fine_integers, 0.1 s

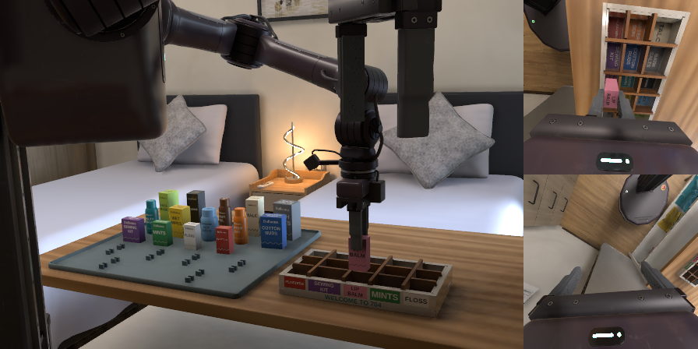R 290 -386 404, 0 0 -100, 0 100 0, 110. L 479 159 118, 1 1 -100, 62 78 1, 23. Base. Camera 105 -828 448, 19 96 -19, 98 -20 -4
29006,-38576,40358,-4,-31389,-28,11000,47894,15945,11771,10353,29628,102,2287,0,0,0

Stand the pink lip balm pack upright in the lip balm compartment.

28984,-38565,40363,-6,-31396,-21,11000,47965,15961,11614,10354,29624,103,1948,-8,10,0
